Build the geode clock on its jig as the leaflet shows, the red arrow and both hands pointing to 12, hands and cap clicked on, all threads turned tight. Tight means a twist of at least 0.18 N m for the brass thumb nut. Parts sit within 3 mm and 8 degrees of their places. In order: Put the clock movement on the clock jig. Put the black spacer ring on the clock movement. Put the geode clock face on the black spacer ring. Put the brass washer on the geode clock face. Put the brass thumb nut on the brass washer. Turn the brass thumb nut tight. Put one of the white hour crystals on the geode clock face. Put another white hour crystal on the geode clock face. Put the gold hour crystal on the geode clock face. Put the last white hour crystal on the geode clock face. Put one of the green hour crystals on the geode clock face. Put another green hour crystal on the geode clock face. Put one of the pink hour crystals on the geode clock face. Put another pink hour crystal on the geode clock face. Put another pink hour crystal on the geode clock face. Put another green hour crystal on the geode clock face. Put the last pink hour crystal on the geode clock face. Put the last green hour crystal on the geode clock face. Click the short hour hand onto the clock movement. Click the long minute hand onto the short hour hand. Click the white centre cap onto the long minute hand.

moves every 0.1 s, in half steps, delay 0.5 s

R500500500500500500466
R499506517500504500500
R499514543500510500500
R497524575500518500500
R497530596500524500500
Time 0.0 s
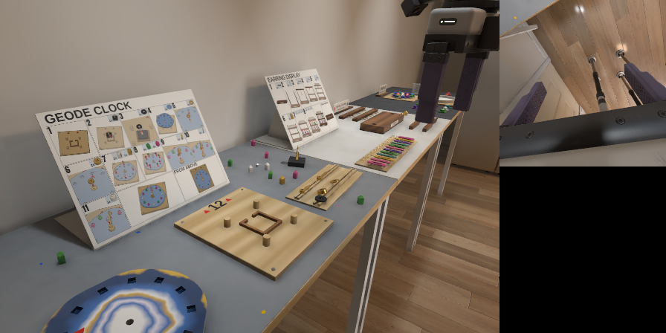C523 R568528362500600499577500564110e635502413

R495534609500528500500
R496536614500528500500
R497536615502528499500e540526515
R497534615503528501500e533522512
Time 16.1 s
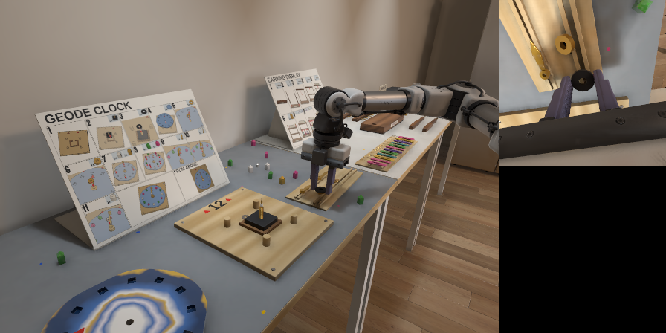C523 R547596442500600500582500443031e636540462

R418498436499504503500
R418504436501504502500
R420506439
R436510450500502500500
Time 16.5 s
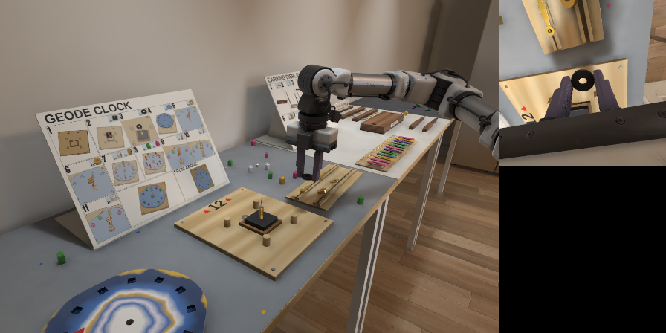C523 R535585432500600500582500442031e620534461

R455514466
R478510483
hold
hold
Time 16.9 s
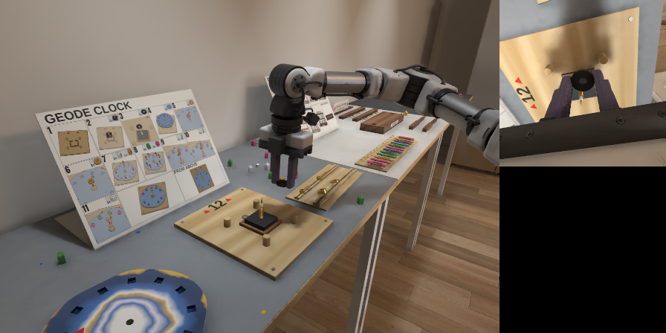C523 R518584419500600500580500440031e600532457

hold
hold
hold
R498504501
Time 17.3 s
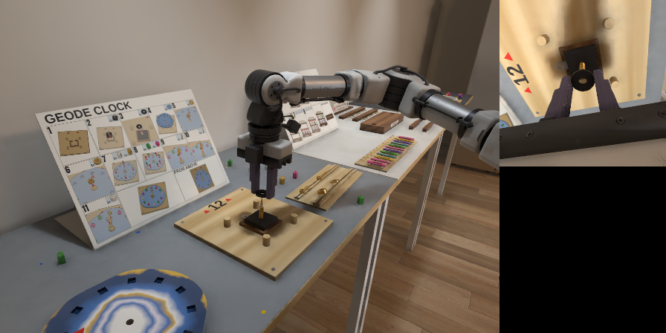C523 R508586412501600500579500439031e589532452

R498508501
R498512501
R500512500
R500512500
R500512500
R500512500
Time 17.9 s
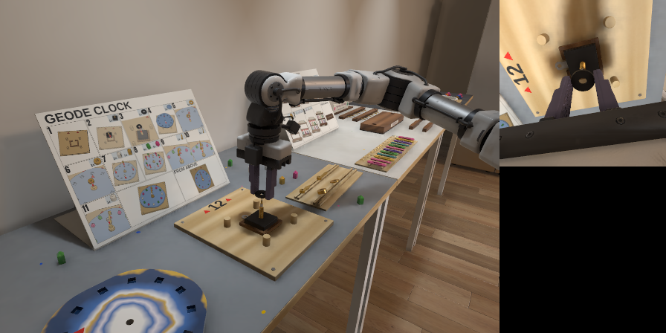C523 R508587412500600500579500439031e589532452

R500512500
R500512500
R500512500
R500512500
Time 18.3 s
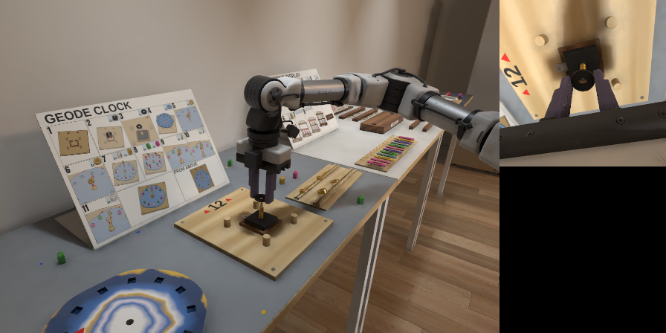C523 R508589412501600500579500439031e589534453

R500512500
R500512500498500501500
R500512500
R500512500
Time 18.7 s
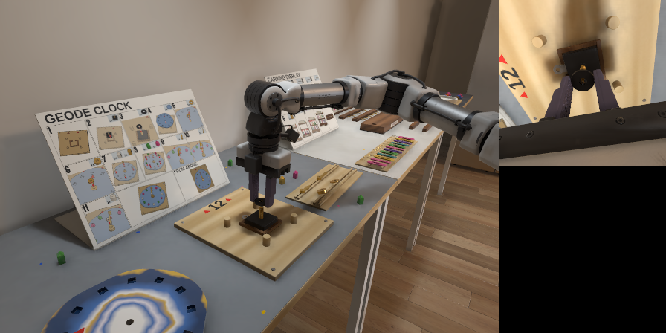C523 R508592412500600500579500439031e589535453

R500512500
R500512500
R500512500
R500514500
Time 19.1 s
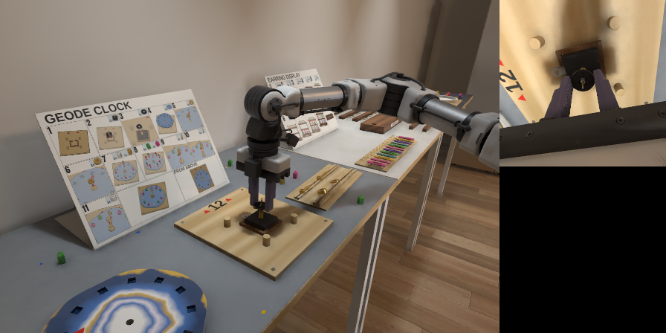C523 R508594412500600499579500439031e589536453

R500514500
R500512500
R500512500
R500512500
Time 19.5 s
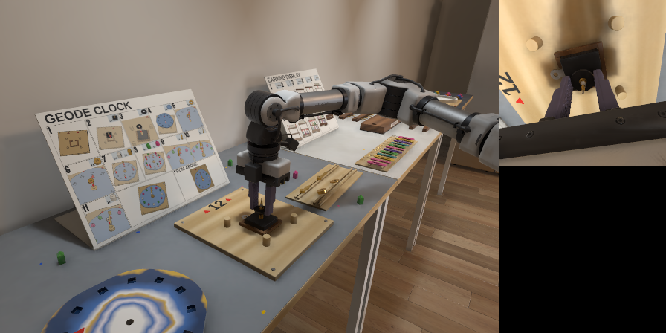C523 R508596412500600499579500439031e589537453

R500510500
hold
hold
R500500500500500500511
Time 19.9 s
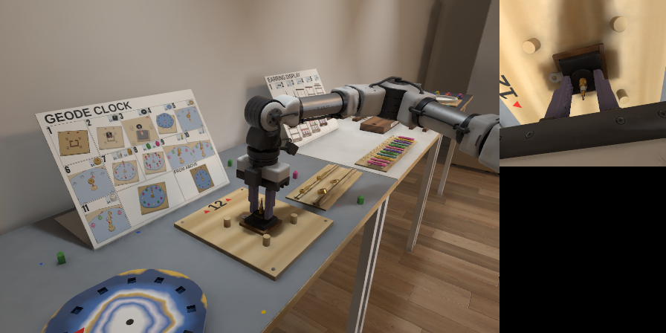C523 R508599412500600499579500439031e589538454

hold
hold
hold
hold
hold
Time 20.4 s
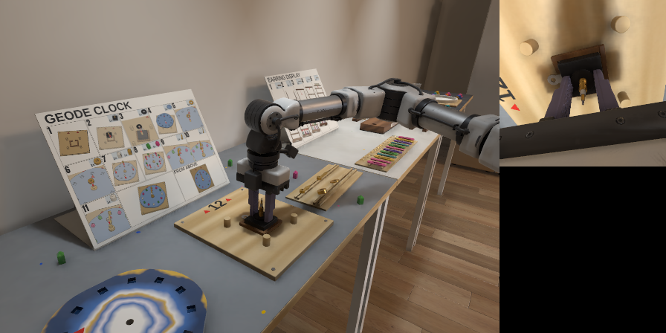C523 R508601412500600499579500439031e589539454

R500476500
R500450500
R500424500
R502418499
R502428499
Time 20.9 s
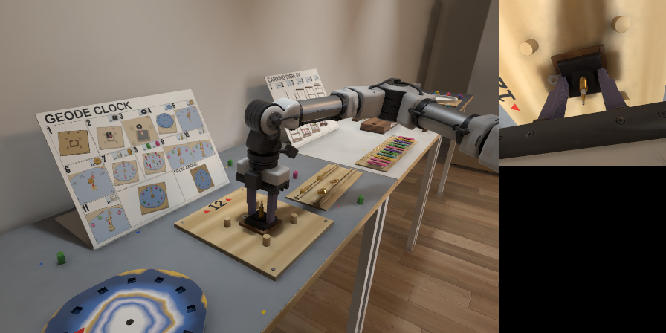C523 R508601412500600499579500439042e589539454

R500448500
R500474500
R500490500
hold
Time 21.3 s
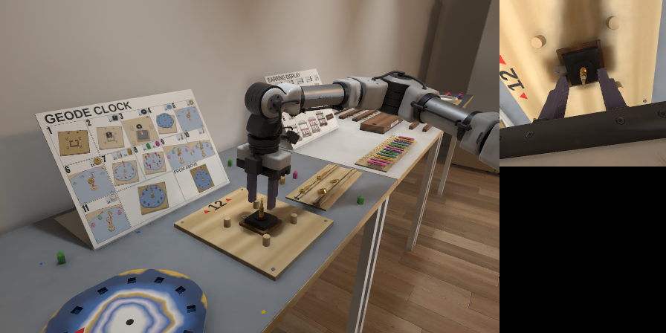C523 R508590412500600499579500439042e589535453

hold
B499497500
B496490500
B493480500
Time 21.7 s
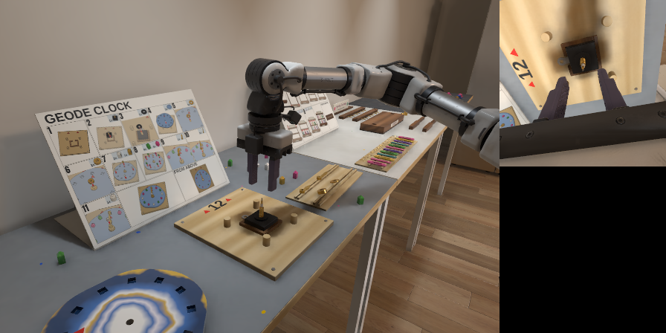C523 R508581412500600499579500439042e589529452

B491473500
B491471500
B493476500
B496486500
hold
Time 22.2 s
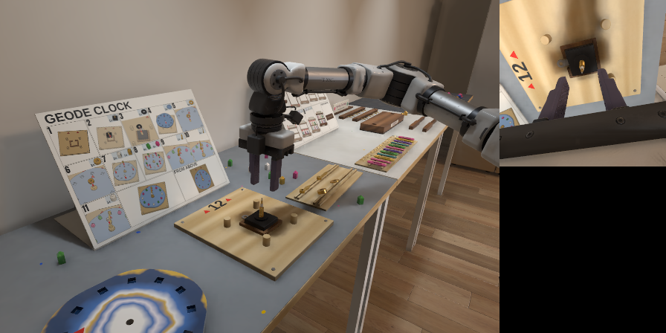C523 R510581412500600499579499439042e591529452

hold
hold
hold
hold
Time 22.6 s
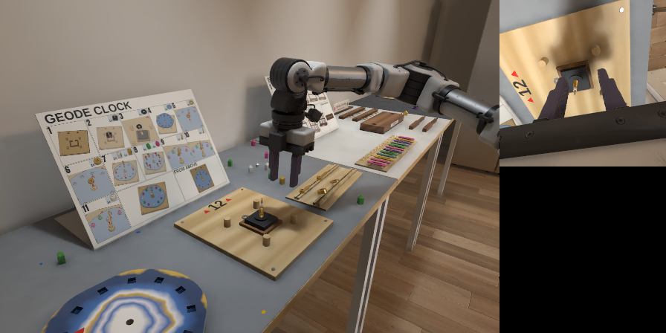C523 R521580417500600499579500439042e601529457

hold
R498500497501500502538
R491502478506496510500
R480502453515492521500
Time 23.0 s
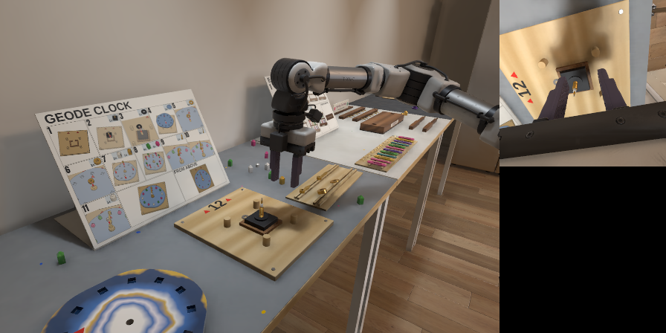C523 R521581417500600499579500439042e602529457

R471502426525488532500
R464502412528486541500
R460502402529484546500
R459500401528484549500
R457498397528484549500e440478453
